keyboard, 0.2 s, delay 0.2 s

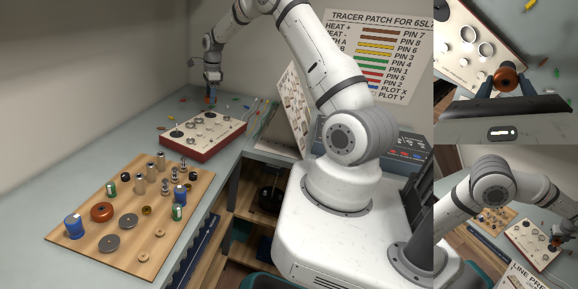R -2 408 1040, 0 100 -1, -24 1 97, 55. Base. Camera 537, 3 52 85, 100 -6 0

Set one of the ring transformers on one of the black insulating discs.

> x10
